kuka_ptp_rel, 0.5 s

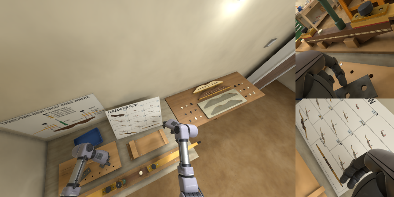R joints 3 -6 96 21 -74 -48, 462 -157 146, 0 0 -100, 69 72 0, 48, tips 15 15 124, 23 78 125, 5 78 125, -11 40 66, -27 38 59. L joints -10 21 90 56 -92 -110, 259 314 55, 0 0 -100, 29 96 0, 18, tips 15 -23 108, 23 -68 109, 5 -45 65, -12 -41 58, -28 -39 52. Torso joints 719. Base. Head 0 58. Camera 229 0 968, 53 0 -85, 0 -100 0

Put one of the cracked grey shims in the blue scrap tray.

L: PTP_REL {A1 -3.77, A2 3.70, A3 2.39, A4 5.63, A5 10.52, A6 11.46}
L: GRIP(3.0)
